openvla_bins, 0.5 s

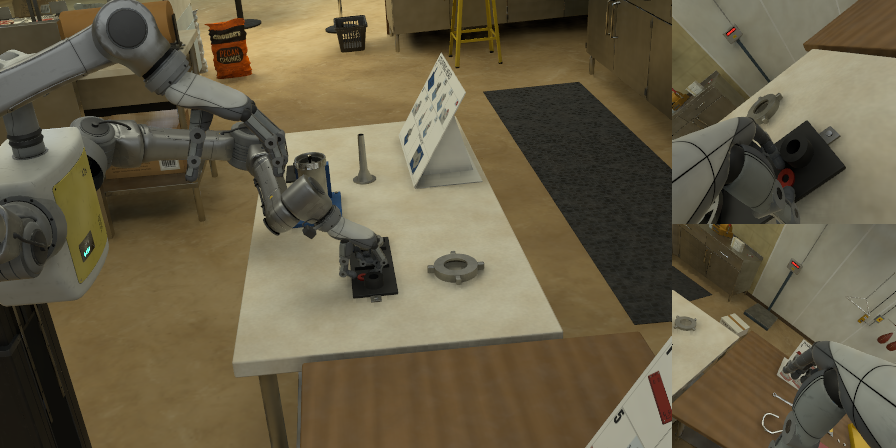R -142 -80 1090, 10 89 45, 100 -9 -3, 104, tips 9 -10 133, 25 112 135, 7 113 135, -11 113 131. L 61 119 1759, 10 89 45, -99 10 2, 13, tips 16 -30 123, 18 -72 123, 7 -47 80, -11 -44 71. Base. Camera 1794, -10 -89 -45

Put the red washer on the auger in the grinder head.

128 128 128 128 128 128 255 128 128 128 128 128 128 128 128 128 128 128 128 128 128 128 128 128 128 10 128 125 127 129 130 127 128 128 126 128 128 126 128 128 128
